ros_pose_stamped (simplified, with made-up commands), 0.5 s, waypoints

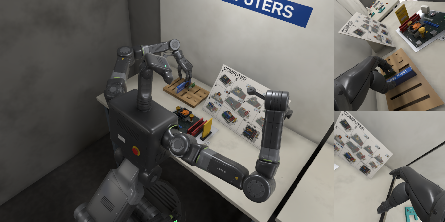R 341 -443 334, 0 0 -100, 100 0 0, 96, tips 15 -12 123, 21 106 124, 4 106 125, -13 107 122, -28 104 102. L 563 205 102, 0 0 -100, -3 100 0, 25, tips 15 -27 124, 24 -66 125, 6 -67 125, -10 -40 66, -21 -39 60. Base. Camera -500 -641 1110, 53 49 -69, 69 -73 1
right_pose: {position: {x: 0.3414, y: -0.4434, z: 0.3337}, orientation: {x: -0.707, y: -0.707, z: 0.001, w: 0.001}}
right_gripper: {position: 0.0960}
right_thumb: {thumb_x: 0.0149, thumb_y: -0.0120, thumb_z: 0.1231}
right_index: {index_x: 0.0211, index_y: 0.1056, index_z: 0.1242}
right_middle: {middle_x: 0.0039, middle_y: 0.1063, middle_z: 0.1253}
right_ring: {ring_x: -0.0125, ring_y: 0.1067, ring_z: 0.1216}
right_little: {little_x: -0.0281, little_y: 0.1044, little_z: 0.1022}
left_pose: {position: {x: 0.5631, y: 0.2054, z: 0.1022}, orientation: {x: -0.014, y: 1.000, z: -0.001, w: 0.001}}
left_gripper: {position: 0.0248}
left_thumb: {thumb_x: 0.0148, thumb_y: -0.0267, thumb_z: 0.1242}
left_index: {index_x: 0.0241, index_y: -0.0663, index_z: 0.1253}
left_middle: {middle_x: 0.0061, middle_y: -0.0668, middle_z: 0.1250}
left_ring: {ring_x: -0.0098, ring_y: -0.0399, ring_z: 0.0661}
left_little: {little_x: -0.0214, little_y: -0.0388, little_z: 0.0596}
base: {forward: 0.0000, left: 0.0000, turn_left: 0.000}

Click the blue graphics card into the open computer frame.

right_pose: {position: {x: 0.3414, y: -0.4433, z: 0.3338}, orientation: {x: -0.707, y: -0.707, z: 0.001, w: 0.001}}
left_pose: {position: {x: 0.5632, y: 0.2040, z: 0.0697}, orientation: {x: -0.014, y: 1.000, z: 0.000, w: -0.001}}
left_gripper: {position: 0.0249}
left_thumb: {thumb_x: 0.0150, thumb_y: -0.0272, thumb_z: 0.1242}
left_ring: {ring_x: -0.0098, ring_y: -0.0400, ring_z: 0.0660}
left_little: {little_x: -0.0208, little_y: -0.0388, little_z: 0.0590}
